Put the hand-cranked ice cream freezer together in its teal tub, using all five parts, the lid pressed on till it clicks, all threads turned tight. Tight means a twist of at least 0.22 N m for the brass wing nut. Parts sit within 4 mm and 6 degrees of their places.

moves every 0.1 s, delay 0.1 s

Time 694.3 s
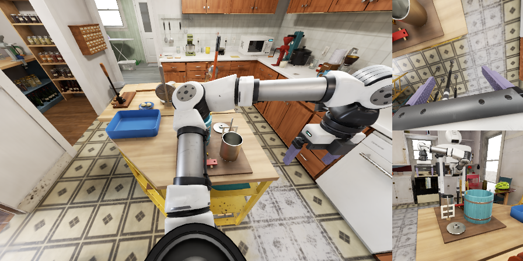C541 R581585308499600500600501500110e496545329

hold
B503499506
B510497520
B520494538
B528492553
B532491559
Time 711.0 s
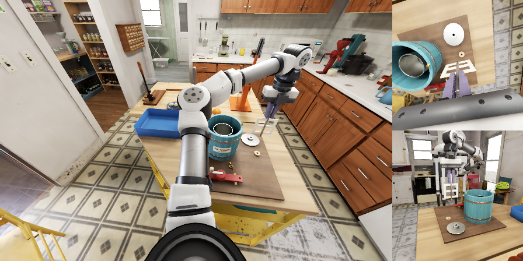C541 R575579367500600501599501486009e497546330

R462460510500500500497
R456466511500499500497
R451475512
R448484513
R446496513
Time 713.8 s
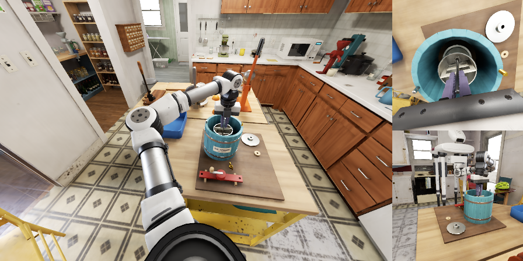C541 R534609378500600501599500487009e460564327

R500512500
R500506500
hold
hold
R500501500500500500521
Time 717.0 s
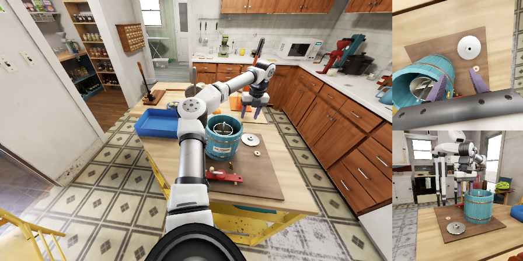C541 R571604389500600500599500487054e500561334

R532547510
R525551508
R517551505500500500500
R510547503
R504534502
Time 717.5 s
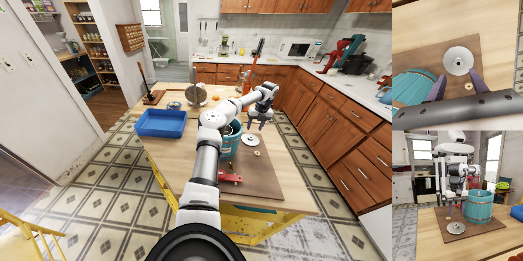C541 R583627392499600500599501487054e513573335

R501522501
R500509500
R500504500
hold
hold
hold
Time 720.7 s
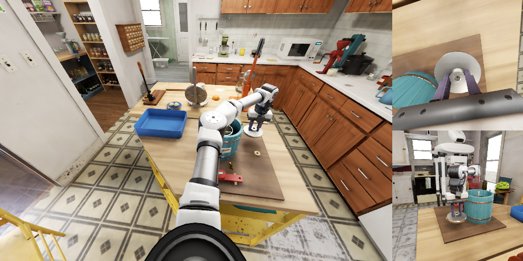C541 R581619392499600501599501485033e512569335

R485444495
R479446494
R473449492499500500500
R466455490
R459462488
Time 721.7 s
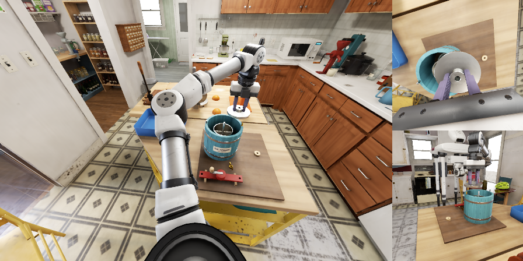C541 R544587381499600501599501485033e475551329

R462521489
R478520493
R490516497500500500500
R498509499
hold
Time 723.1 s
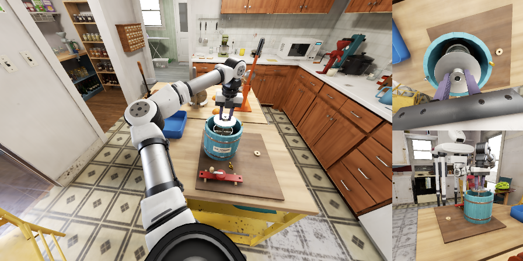C541 R534596378499600501599501485033e463556326

R500512500
R500514500
R500516500
R500518500
R500518500
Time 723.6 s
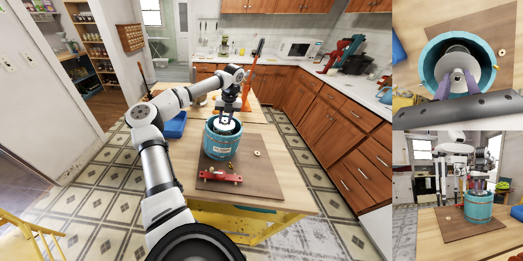C541 R534603378499600501599501485033e462560326

R500516500
R500512500
R500509500
R500506500
hold
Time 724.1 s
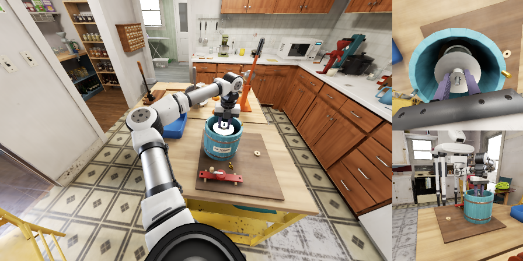C541 R534610378499600501599501485033e461563327

hold
hold
hold
hold
hold
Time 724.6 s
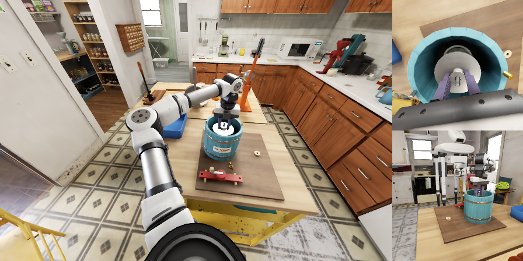C541 R534610378499600501599501485033e461563327

hold
R500505500
R500509500
R500514500
R500518500500500500500
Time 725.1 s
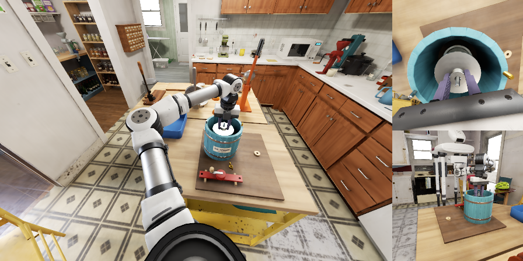C541 R534610378499600501599501485033e461563327

R501518500
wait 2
R500512500
R500506500
R500502500
R500498500
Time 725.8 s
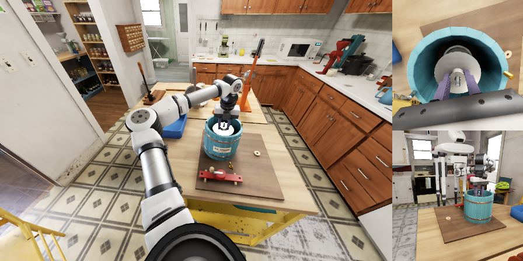C541 R534610378499600502599501485033e460563327

R501496500
R501493500
hold
R500495500
hold
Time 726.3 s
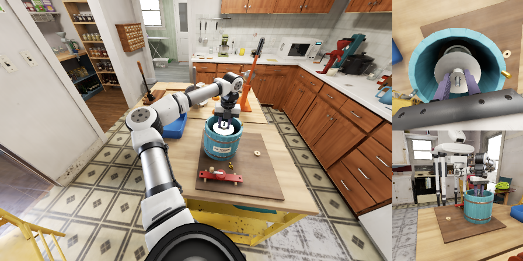C541 R534609378499600501599501485033e461562327

hold
hold
R499500499
R498501499
R498503499
R499502499
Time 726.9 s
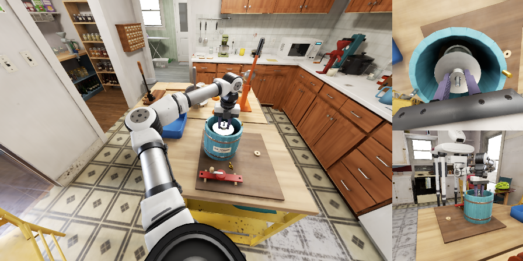C541 R533609378499600501599501485033e460563326

R500501499
hold
hold
R500499500500500500518
hold
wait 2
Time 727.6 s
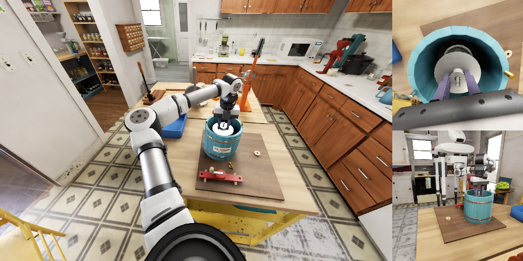C541 R533610378499600501599501485036e460563326

hold
hold
hold
hold
hold
R500492500
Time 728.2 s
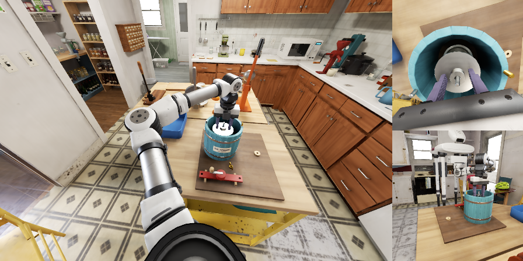C541 R533610378499600501599501485051e460563326

R500482500
R500470500500499500500
R500465498500498500516
R498468487500494500500
R496477474500489500500
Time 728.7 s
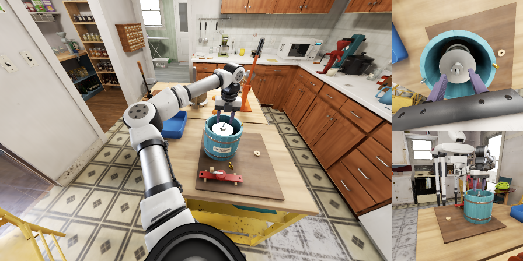C541 R533596376499600501599501488051e461556325

R493490459500484500500
R492499450499482500500
R492509445499480500500
R493516446499480499500
R493523448499480499500
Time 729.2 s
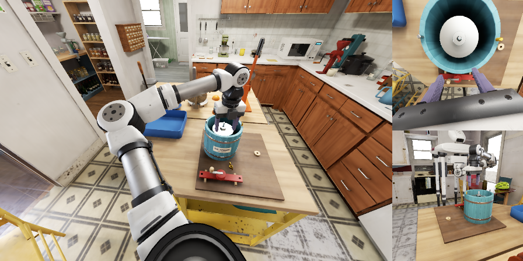C541 R530597352499600501598501519067e448553316

R493529451499480499500
R494536456499479500500e480502485
R495542463499480500500
R496545474499481500500
R498544484499484499500
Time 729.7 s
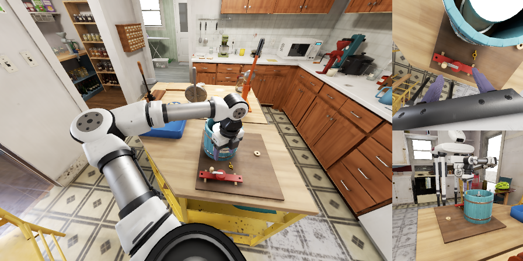C541 R526613333499600501587501549067e440554311

R499534492500489499500
R500522497500494500500
R500510500500498500500
R500504501
hold
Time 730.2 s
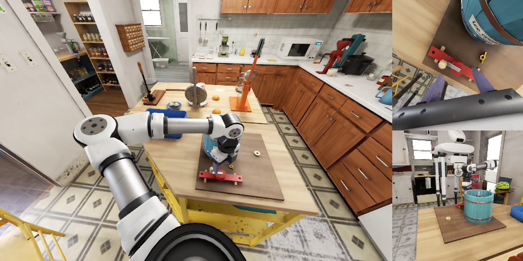C541 R526626330499600500580500560067e438559311

R500500500
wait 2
R501508499
R501518498
R502531496
R502537497
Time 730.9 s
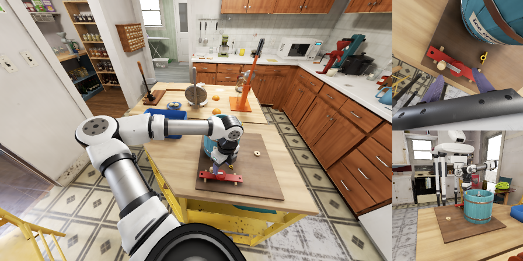C541 R526630330500600501580500560067e439562312

R501532498
R500521499
R500510500
R500503500
hold
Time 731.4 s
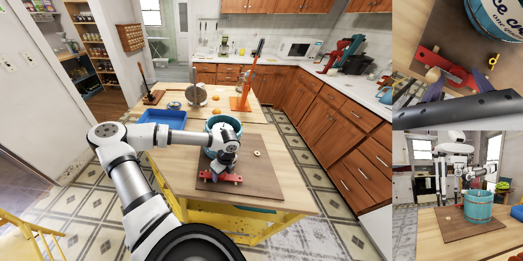C541 R527642329500600500580500560067e440566314

R500500500500500500460
R500500500500500501460
R500500500500500500460
hold
hold
R500500500500500500460
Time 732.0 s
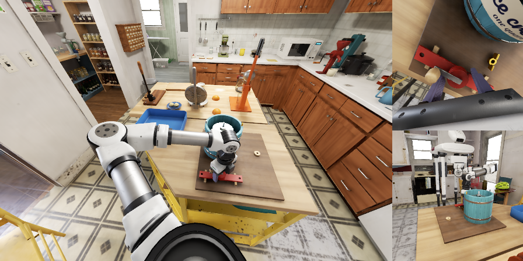C541 R527642329500600501580500560047e440566314

R500500500500500501460
R500500500500500501490
R500500500500500500490
R500500500500500500490
hold
hold
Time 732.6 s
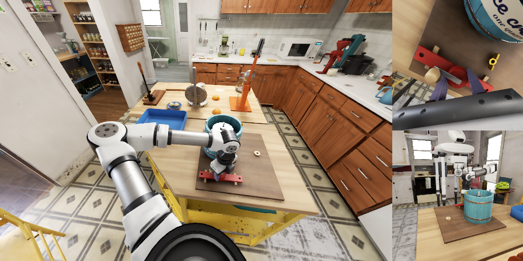C541 R527642329499600501580500560043e440566314

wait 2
R500491500
R500479500
R500461502
R500447504
R500440508
R502440512
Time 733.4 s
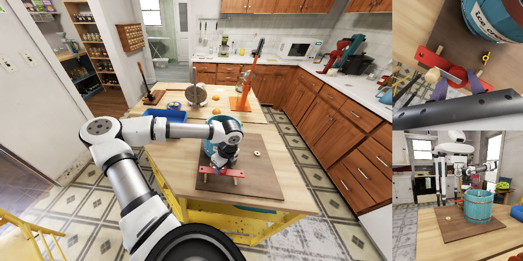C541 R527626330499600501580500560043e439557311

R503442518
R503445524
R504450532
R505455539
R506463546
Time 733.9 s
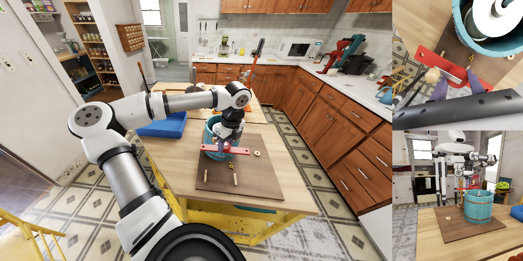C541 R528601340499600500580500560043e443549311

R506471551
R507482556
R507492557
R507503553
R505510544
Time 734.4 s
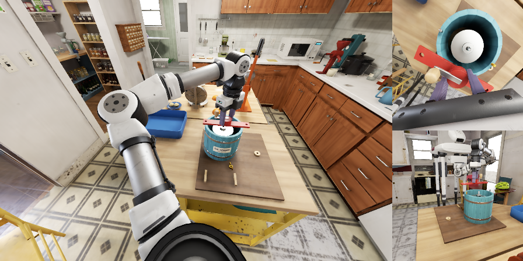C541 R532588365499600500580501560043e457546319

R503513527
R501513512
R500509503
hold
hold
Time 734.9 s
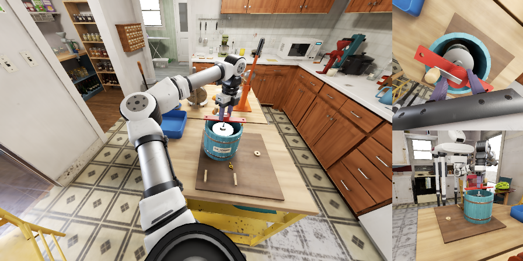C541 R533594378499600501580500560043e463550324

hold
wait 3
R501500499
R501503498
R501506498
R500508499
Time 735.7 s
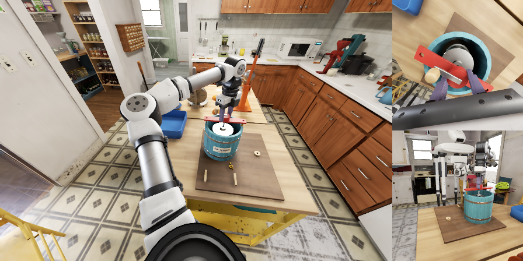C541 R534595377499600501580500560043e463550324

R500510500
R500511500
R500510500
R500507500
R500504500
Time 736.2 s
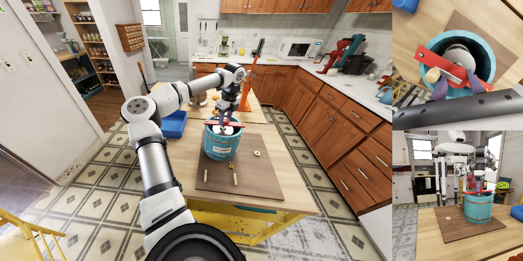C541 R534601377499600501580500560043e462553324

hold
hold
R500502499500500500519
hold
hold
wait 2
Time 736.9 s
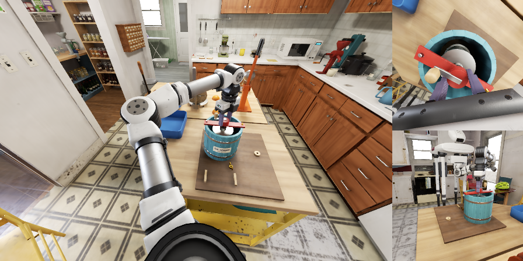C541 R534601377499600501580500560054e462553324

hold
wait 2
R500492500
R500482500
R500471500
R501468497500500500472
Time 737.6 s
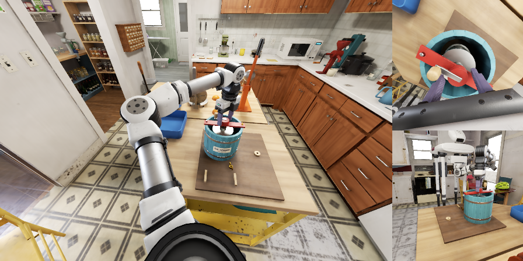C541 R534598377499600501580500560062e462552324

R504474485501502501500
R508485472502504502500
R511501459503506502500
R513513453503507502500
R513525452503507502500
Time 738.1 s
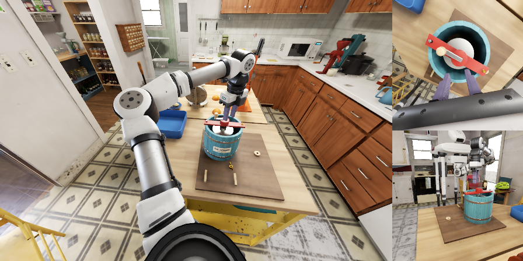C541 R537589365497600504583500555034e460546320

R513533455503507502500
R511540461503507502500
R509546467503507502500
R507551476503507502500
R505554484503507502500
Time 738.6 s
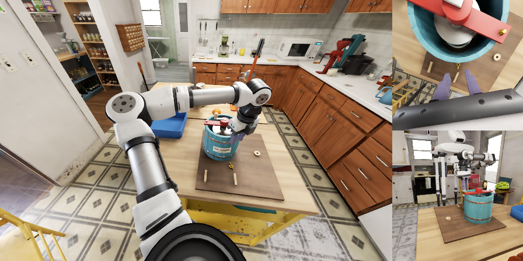C541 R542608345494599511589500545034e457550321

R503552493503507502500
R501547499503506501500
R500535501
R500522501501502500500
R500510501
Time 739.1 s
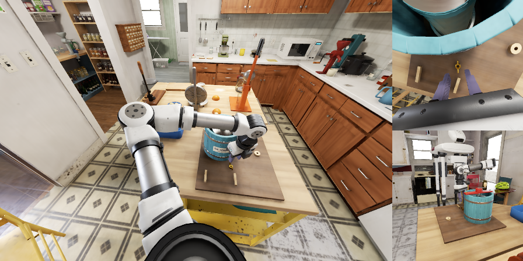C541 R543630343493599516593501536034e458558324

hold
hold
hold
hold
R499507501
R499515502501500500500
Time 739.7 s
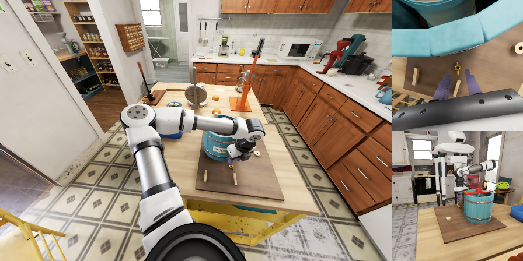C541 R543633343493598516593500536034e458559325

R499526502
R499531502
R499528501
R499519501
R500508500
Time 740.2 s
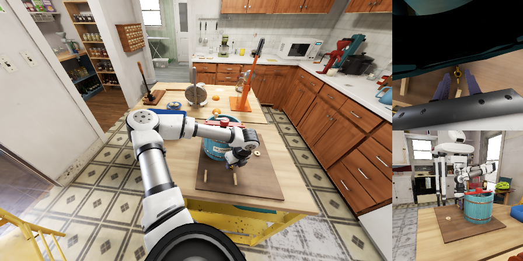C541 R542645344493598517593500536034e459565326

hold
R500500500
R500500500500500500466
hold
hold
hold
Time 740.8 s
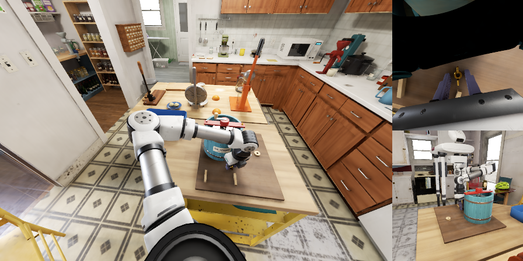C541 R542646344493598517593500536019e459565326

hold
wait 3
R500492500
R500482500
R501467499
R502456498
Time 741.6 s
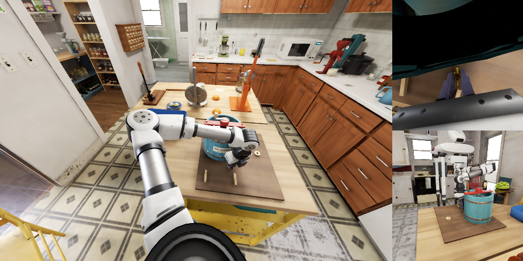C541 R542643344493598517593500536017e459564326

R502447499
R503445501
R504445505
R506446509e505488498
R507447515e508497503
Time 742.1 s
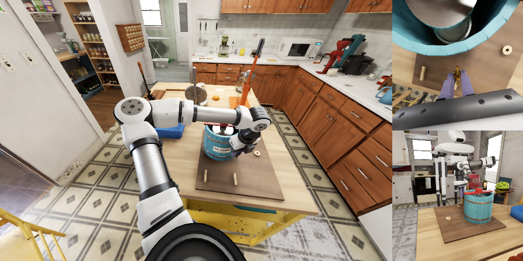C541 R544615345493598517593500536017e459550322

R508450520e513495504
R510455528
R513461535
R514471543
R514482546
